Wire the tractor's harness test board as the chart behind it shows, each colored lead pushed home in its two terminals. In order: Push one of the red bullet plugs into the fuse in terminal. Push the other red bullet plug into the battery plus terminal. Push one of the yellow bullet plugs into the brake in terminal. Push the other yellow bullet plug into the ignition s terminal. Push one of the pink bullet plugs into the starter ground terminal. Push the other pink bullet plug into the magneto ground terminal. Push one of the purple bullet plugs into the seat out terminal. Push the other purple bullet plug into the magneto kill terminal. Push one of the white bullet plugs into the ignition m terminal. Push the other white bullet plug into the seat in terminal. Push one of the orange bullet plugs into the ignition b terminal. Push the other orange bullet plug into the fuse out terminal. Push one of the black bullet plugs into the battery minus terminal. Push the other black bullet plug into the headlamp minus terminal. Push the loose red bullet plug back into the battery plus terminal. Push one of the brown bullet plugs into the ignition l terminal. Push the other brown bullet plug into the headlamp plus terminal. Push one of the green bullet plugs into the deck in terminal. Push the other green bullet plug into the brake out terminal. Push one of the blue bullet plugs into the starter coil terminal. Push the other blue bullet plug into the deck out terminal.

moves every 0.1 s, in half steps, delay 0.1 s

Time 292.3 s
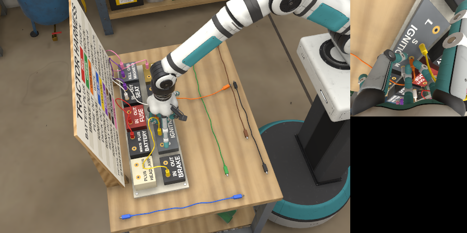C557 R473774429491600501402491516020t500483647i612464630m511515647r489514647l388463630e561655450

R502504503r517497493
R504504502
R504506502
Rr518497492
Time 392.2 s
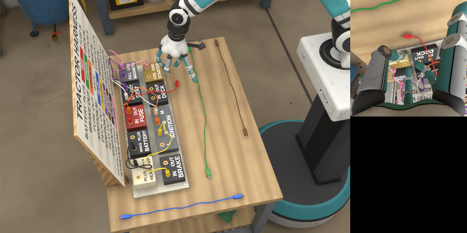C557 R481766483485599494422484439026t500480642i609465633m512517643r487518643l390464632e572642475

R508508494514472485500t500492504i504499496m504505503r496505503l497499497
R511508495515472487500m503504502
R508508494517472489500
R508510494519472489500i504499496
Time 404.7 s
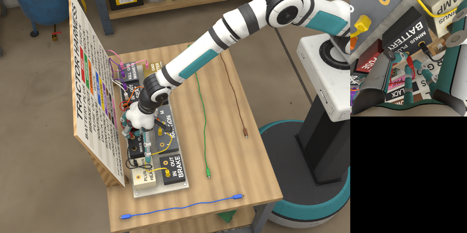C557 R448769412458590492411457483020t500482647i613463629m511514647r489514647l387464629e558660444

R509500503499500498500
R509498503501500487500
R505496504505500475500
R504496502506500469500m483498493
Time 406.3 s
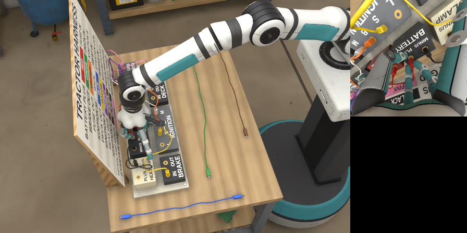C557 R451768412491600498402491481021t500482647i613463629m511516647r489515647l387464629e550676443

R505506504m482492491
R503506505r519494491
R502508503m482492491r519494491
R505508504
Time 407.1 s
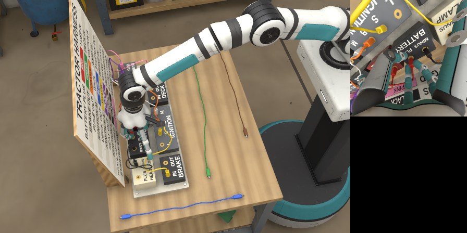C557 R451768412490600498402490481020t500482647i613463629m511514647r489514646l387464629e550676443

R505510504m481493491r519495491
R505514504
R504514502
R504514502
R505514504
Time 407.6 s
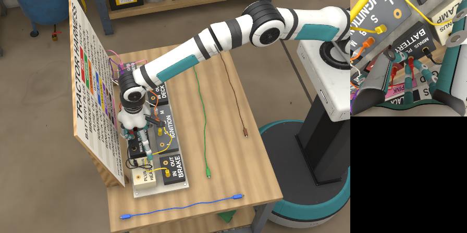C557 R451769412490600498402490481019t500482647i613463629m511514647r489513646l387464629e550677443

R505516504m480493491r519496492
R507516503r519497492
R508516504
R508516504m480494491r520497492
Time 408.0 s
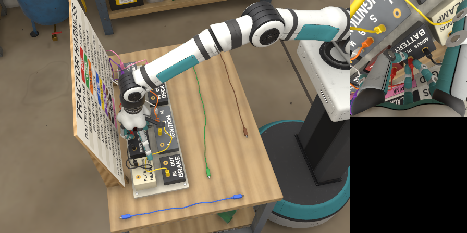C557 R451769412490599498402490481019t500482647i613463629m511513646r489513646l387464629e550677443

R508516504
Rm480495491r520498493
hold
Rr520499493
Rr521499493
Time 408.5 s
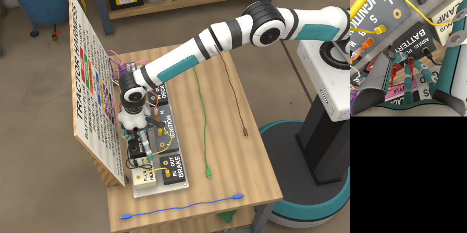C557 R451769412490599498402490481019t500482647i613463629m511513646r489513646l387464629e550677443

Rm480496491
hold
hold
Rr521499492
hold
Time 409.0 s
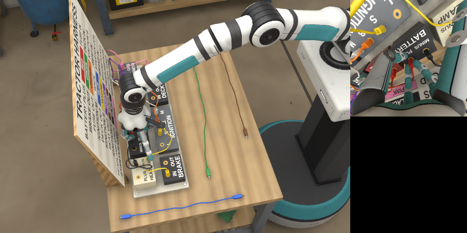C557 R451770412490600498402490481020t500482647i613463629m511514647r489514647l387464629e550677443

R505512504r521499492
hold
R505512504m479496491r521499492
hold
R505514504
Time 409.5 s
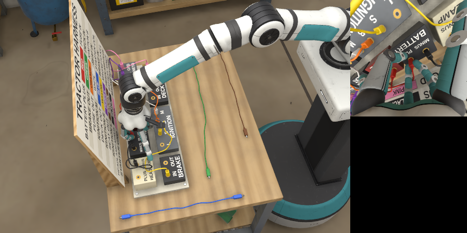C557 R451770412490600498402490481020t500482647i613463629m511514647r489514647l387464629e550677443

hold
Rr522499492
R508514504
hold
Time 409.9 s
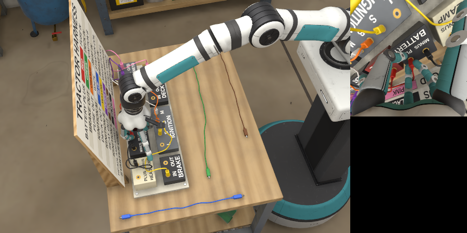C557 R451770412490599498402490481020t500482647i613463629m511514647r489514646l387464629e550677443

R509514503
hold
R508514504m478496490
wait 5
R507504503
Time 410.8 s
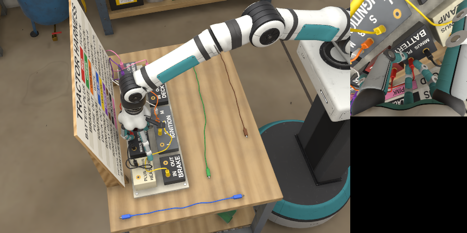C557 R451770412490599498402490481020t500482647i613463629m511515647r489515647l387464629e550677443

R507496503
R505494504
R505492504m478494490r522497491
R505492504m477493489
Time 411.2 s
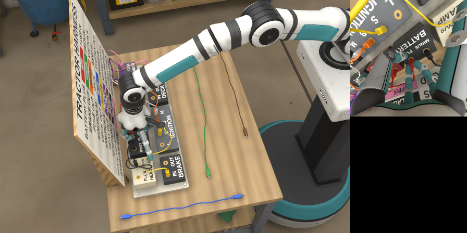C557 R451770412491600498402491481022t500482647i613463629m511516648r489516648l387464629e550677443

Rr522496490
Rm477492488r522495490
Rr522494489
Rt500499500m478492487r522495489
R508500504t500496500m480495488r519498489
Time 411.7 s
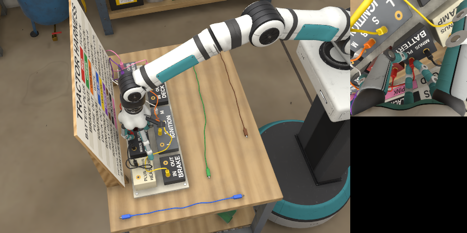C557 R451769412492600498402492481023t500482647i613463629m511517648r489516648l387464629e550676443

R516506506t500492500m483499488r516502490
R518506505t500490500m486503489r513505490
R516504506t500489500m489505490r510507492
R513502505t500489500m492506492r507509493
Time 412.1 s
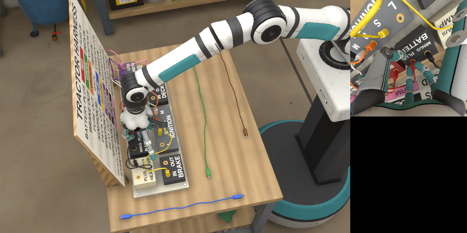C557 R453771413491600498402491481037t500473647i613463629m511524645r489524645l387464629e551673443

R511500505t500490500m493507494r506509495
R511498505t500494500m496504496r503506497
R511496505m497502498r502504499
R509496503m499499499r501501500
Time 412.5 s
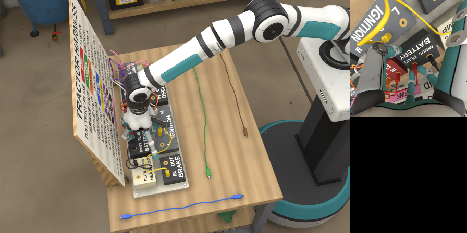C557 R456771413492600498402491481057t500462647i613463629m512534642r488534642l387464629e552672443

R509498503m500498501r500500501
R511500505m501498502r499499501
R511500505m502498503r498498502
Rm503499503r497497502
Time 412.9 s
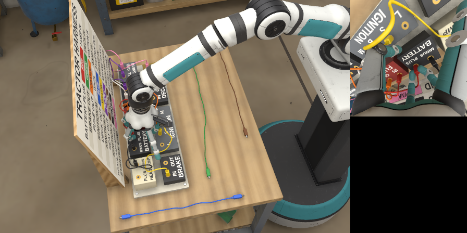C557 R457772414491600498402491481058t500462647i613463629m513533643r486535643l387464629e553670443

R504498502m506498503r494496503
R504500502m507499502r493496502
Rm506499501l500499500
R504496502
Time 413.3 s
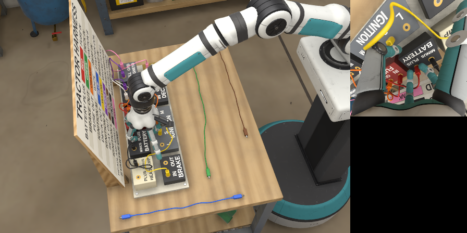C557 R458772414491600498402491481059t500462647i613463629m520531646r479531646l387464629e553669443

R505490504500500500500
R505476504
R505468504
R504476502
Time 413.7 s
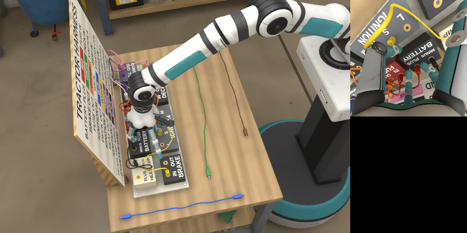C557 R458769414491600498402491481060t500462647i613463629m522531646r478530646l387463629e555667444

hold
R501498502
hold
R502494503500498500500t500502500m499499500r501499500
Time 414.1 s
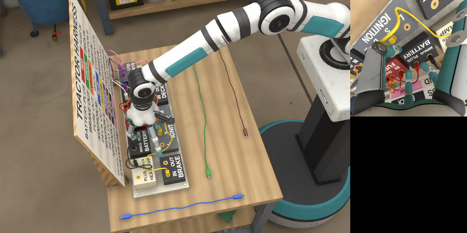C557 R459767414492600498402491481060t500462647i613463629m522531646r478530646l387463629e555667444

R503476505501490494500t500505500m497496500r503496500
R504456509502482489500t500505500m495493500
R512438521504476488500t500505500m498496500r503496500
R523428538505472487500t500505500m497496500r503496500
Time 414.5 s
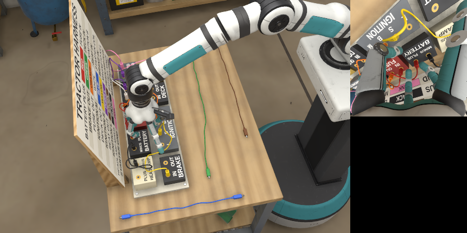C557 R459761415497600499404497472051t500467647i613463629m519527647r480527646l387463629e555666445

R536434560506472484500t500505500m498497500r503496500
R547450577506472484500t500503499m498498499r501498499
R552466588507472486500t500512495i496501503m493491496r506491496l502501502
R557480592510472486500t500501500i500500499m500499500r500499500l500501500
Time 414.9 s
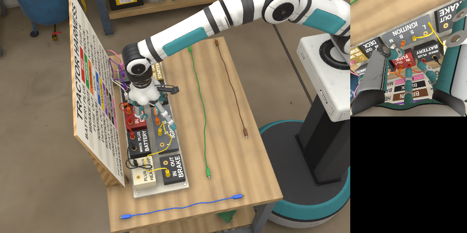C557 R468748429507600504413508452041t500472646i612463629m517523646r483523646l387463629e560656451

R558494593510472486500t500506498i498501502m497496499r503495499l501501501
R558504593510472486500t500494502i503499498m502503502r498503502l499500499
R558510593513474487500
R558514593513474487500t500495502
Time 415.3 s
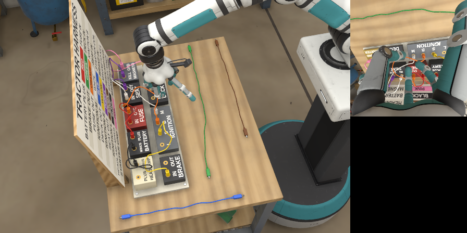C557 R480747449515598513427520435034t500475645i612463630m515521646r485520645l388464630e566648457

R557518592512472489500
R557520592512472489500
R558522589515472490500
R556524590515472490500
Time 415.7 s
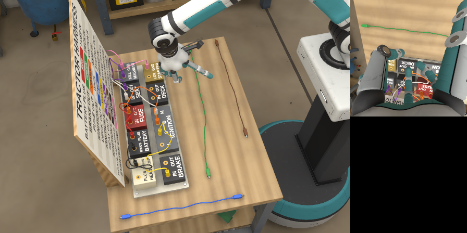C557 R493751470519595526444532424040t500472647i613463629m516522646r484522646l388464630e571642462

R556526590514472493500
R556528590514472493500
R558528589517472493500
R557528587517472493500
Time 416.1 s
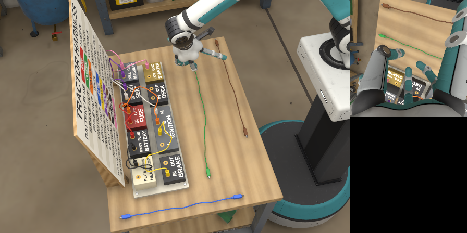C557 R507758492517589542466545417040t500472647i613463629m516522646r484522646l388464630e576639467

R557530587515472494500
R555532588515472497500
R555534588516472499500
R553536590518472498500
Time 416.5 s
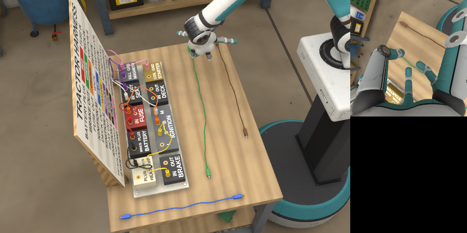C557 R517764510511584553483554417040t500472647i613463629m516522646r484522646l388464630e579636472

R552540588519472499500
R549546583517472500500
R540546567517474500500
R529542550516474502500
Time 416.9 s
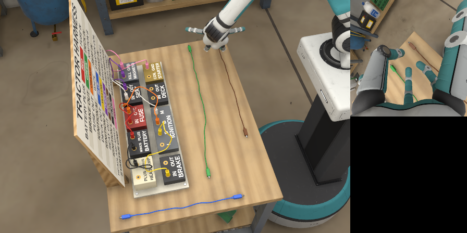C557 R528774528500577564501564423040t500472647i613463629m516522646r484522646l388464630e577638478

R517532532514478503500
R508522516509484503500
R502512506
hold
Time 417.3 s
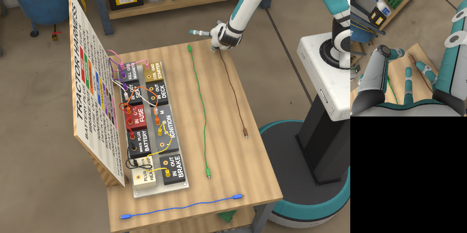C557 R530780535489571569511570430040t500472647i613463629m516522646r484522646l388464630e574641481

hold
hold
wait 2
R503500498
hold
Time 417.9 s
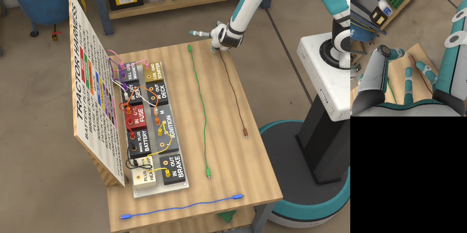C557 R530780535489571570511570430040t500472647i613463629m516522646r484522646l388464630e574641481

hold
hold
R500508507500498500500
R499518513500496500500
R497520514500494500500
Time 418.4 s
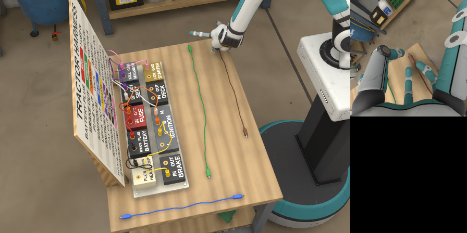C557 R530782535489571570512571430040t500472647i613463629m516522646r484522646l388464630e572643483

R497518514
R500514510498498501500
R499508503
R503504501
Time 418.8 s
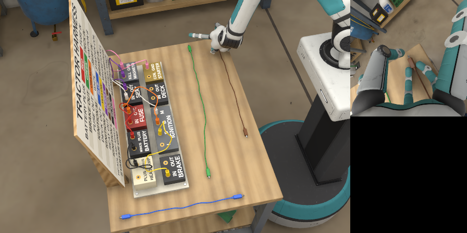C557 R529786538487571569514570430039t500472647i613463629m516521646r484522646l388464630e570645485

hold
Rm501503501
Rr500503502
Rt500502500m500502501r500502501
R501504502t500505500m498499501r502499501
R501506502t500505500r503498501
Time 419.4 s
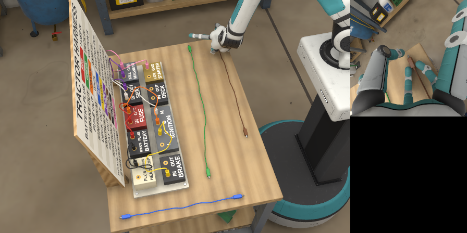C557 R529786537486572569514570430035t500474647i613463629m516519645r484519646l388464630e570645485

R501508502t500505500m498499501
Rt500505500m497499501r503499501
R504504502m497500501r502500501
Rt500506497i499501501m497499499r503498499l501500501
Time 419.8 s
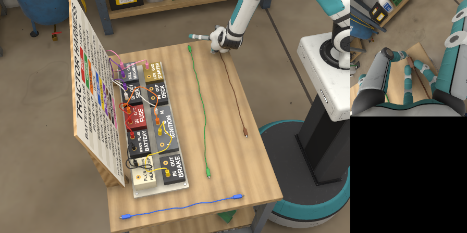C557 R529787537486572569514570430023t500480647i613463629m513514645r487514646l388464630e570646485

Rt500513492i496501504m493494495r508493494l505501505
Rt500516490i494502505m491491493r510490492l506502505
R501500502t500510494i494502505m492493495r508493494l506502505
Rt500505497i494502505m491494495r509494495l507502506
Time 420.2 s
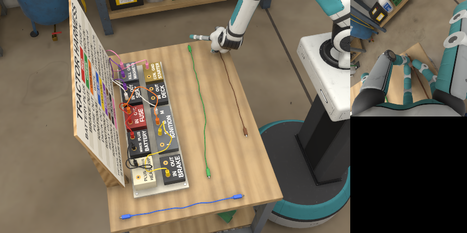C557 R529788538487571569514570430006t500495638i607465634m512508642r488508642l395466636e569646485

Rt500501501i494502505m492497497l504501503
Rt500499502i494502505m493498498r508498498l503501502
Rt500494504i494502504m495502500r505502500
Rt500493504i495502503m496504501r504503501l502501502
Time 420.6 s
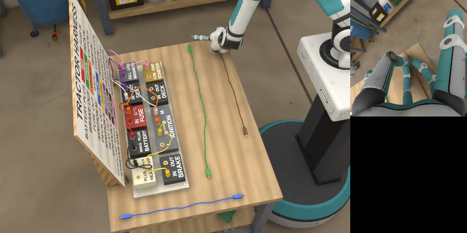C557 R529787537487571569514570430007t500494640i601467639m512508643r488507643l400468640e569646485

Rt500492504i497501502m497505501r503505501l503501502
Rt500490506i511497492m500507504r499508504l491497492
Ri512496491m499507503r500508503
Ri509497493m499507503r501507503l487496490
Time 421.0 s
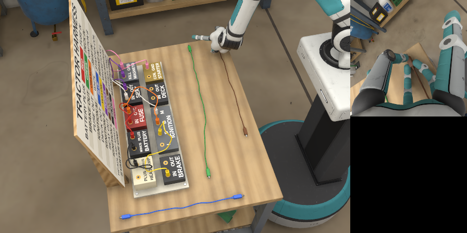C557 R529787538486571569513570430020t500482646i608465634m513513646r487513646l397467638e569646485

Rt500500501i507498494m499505502r501505502l489496490
R502498499t500504499i504499497m497501500r503501500l492497493
R502494499t500501500i503499497m497501501l496499497
R503488501m497501500r503501500l496499496
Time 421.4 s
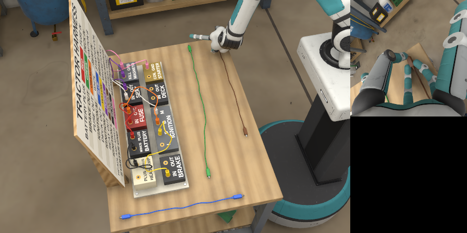C557 R529787537487571569514570430020t500484646i612464630m513514647r488514647l390464632e570646485

R503480501
R503474501m496500499r503500500
R501470502r504500500
R501468502m495499499r505499499
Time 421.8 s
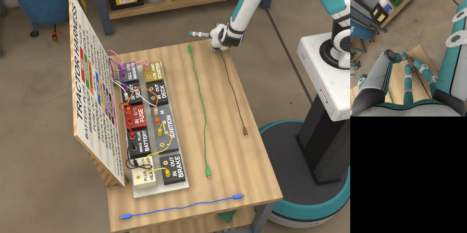C557 R529781538486571569514570430022t500483647i613464629m512515647r487515648l387464629e574642484

R503470501
R502476499m495498498
R502482499r505499498
R501488502m494498498r506498498
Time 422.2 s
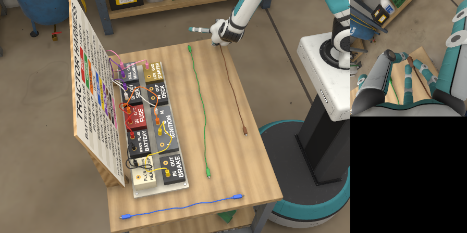C557 R529776537486571569514570430021t500483647i613464629m512515647r488515648l387464629e578639482

R501494502m494498498r506498498
Rm494498497r506498497
Rr507498497
Rm493499497
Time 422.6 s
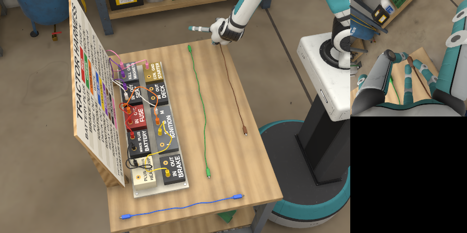C557 R529776538487571569514570430020t500483647i613464629m512514647r488514647l387464629e578638482

Rr507499497
R502496499
R497486488494508499500m492499498
R489474473487516499500r508499498
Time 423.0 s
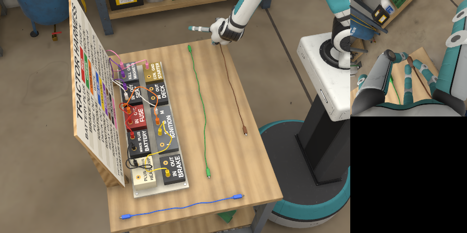C557 R529775537488572568512569429020t500483647i613464629m512514647r488514646l387464629e579638482

R481468450482522498500
R473468431479526497500m491499497
R468472418477528498500r509499497
R466474414477528501500
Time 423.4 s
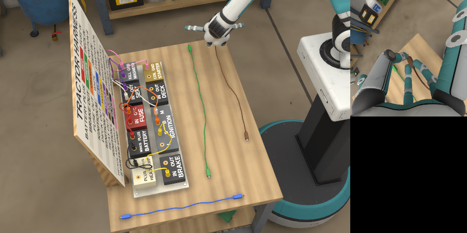C557 R523768522501582558498558418020t500482647i613464629m512514647r488514647l387463629e582635476

R466476414477528501500m491499497
R467478416477528501500
R469480415476528504500r510499497
R469480415477530506500m490499497
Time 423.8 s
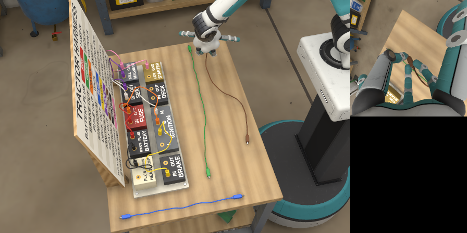C557 R516764503509590542479543412020t500482647i613464629m512514647r488514647l387463629e581635471

R469482415477530506500
R469482415477528506500m490499496r510499496
R468482418478528507500r511499496
R468482418480528509500m489499496
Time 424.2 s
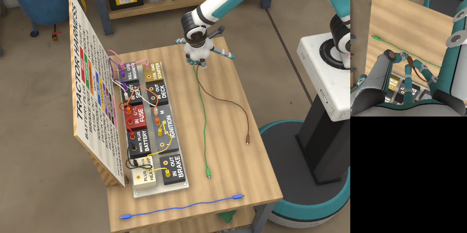C557 R508760483512596525458527414020t500482647i613464629m511514647r488514647l387463629e580635467

R470484416479528512500
R469484415480528513500
R469484415480530513500r511499496
R470484416482530512500r512499496
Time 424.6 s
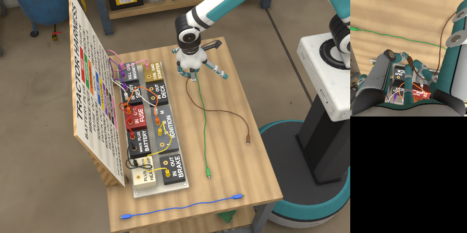C557 R501757463506599508438510422020t500482647i613464629m511514647r488514647l387463629e580635464

R470484416483528514500m488499496
R469486415482528517500
R469486415483528518500
R470486416485528517500
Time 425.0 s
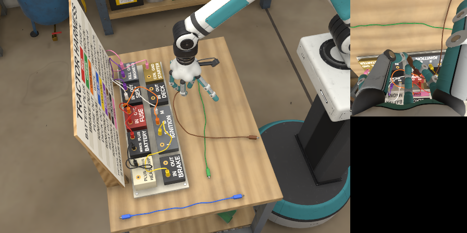C557 R493754444495600496423494437020t500482647i613464629m511514647r489514647l387463629e581635460

R470488416485528517500
R469490415486528519500m487499496r513499496
R469492415489528519500
R469494415490528521500
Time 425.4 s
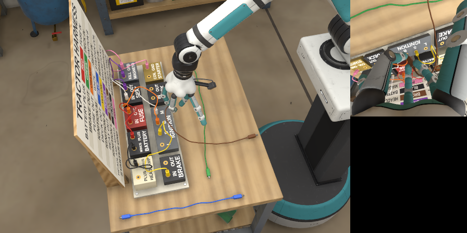C557 R485752424480597490413477456021t500482647i613464629m512515647r489515647l387463629e581636454

R467502416490528521500m487498496
R469514422490526521500m486498495
R478540452493526522500
R487566485495526521500r514498495
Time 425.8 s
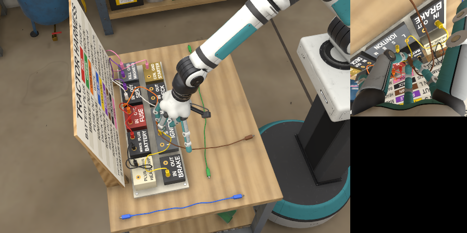C557 R478758407461591491411460479021t500482647i613464629m511515647r489515647l387463629e579639446

R496566501495522518500m486497495
R499548503498516516500
R504536502499514513500
R504530502498514511500m486497494r514497494
